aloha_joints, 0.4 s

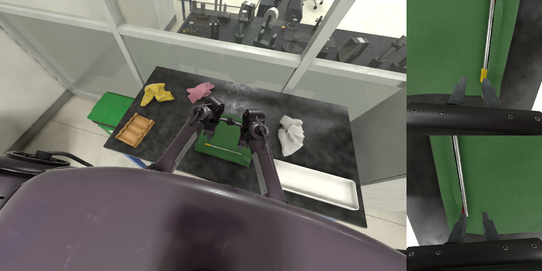R joints 10 -5 -18 81 4 -98 -72, 469 -84 862, -10 0 -100, 99 -5 -10, 28. L joints 13 -7 -12 77 -21 -97 -59, 479 75 863, -10 0 -99, -99 5 10, 29. Torso joints 867. Base. Head 15 62. Camera 118 17 1558, 45 12 -88, 26 -97 0
[0.233, -0.122, -0.213, 1.339, -0.361, -1.699, -1.026, 0.26, 0.182, -0.082, -0.316, 1.413, 0.061, -1.702, -1.252, 0.25, 0.867, 0.000, 0.000, 0.000, 0.261, 1.082]

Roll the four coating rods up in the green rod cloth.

[0.264, -0.096, -0.250, 1.364, -0.358, -1.650, -1.003, 0.26, 0.216, -0.066, -0.328, 1.432, 0.058, -1.662, -1.240, 0.25, 0.867, 0.000, 0.000, 0.000, 0.261, 1.082]
